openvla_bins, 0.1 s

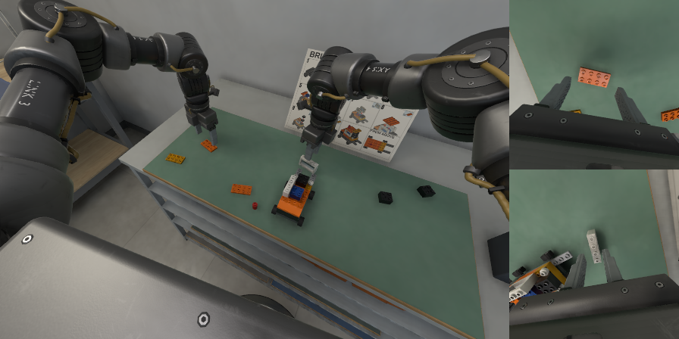R 185 -53 665, 0 62 78, 69 -56 45, 29. L -175 -122 749, 0 62 78, 73 54 -43, 78. Base. Head 19 52. Camera 584, 0 -62 -78

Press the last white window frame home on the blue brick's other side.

128 132 134 128 128 128 68 128 128 128 128 128 128 181 128 128 128 128 128
